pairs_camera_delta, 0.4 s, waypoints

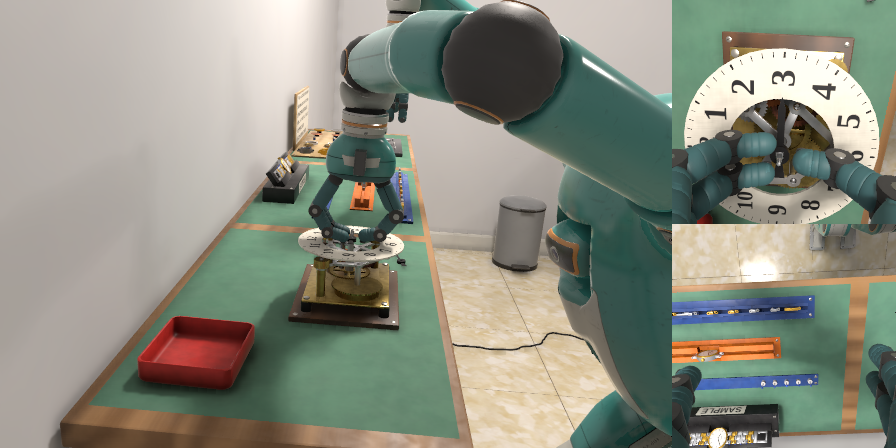R 116 -223 1224, -5 95 29, -8 29 -95, 126, tips 0 -75 146, 12 74 147, -12 74 147. L 24 23 854, -8 95 31, 99 10 -5, 11, tips 0 15 130, 12 -14 131, -12 -14 130. Base. Camera 355, 5 -95 -30

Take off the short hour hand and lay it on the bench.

L: position x=+0 y=+0 z=+0 grip=-9 thumb thumb_x=+0 thumb_y=-6 thumb_z=+0 index index_x=+0 index_y=+4 index_z=+0 middle middle_x=+0 middle_y=+4 middle_z=+0 | base forward=+0 left=+0 turn_left=+0.0
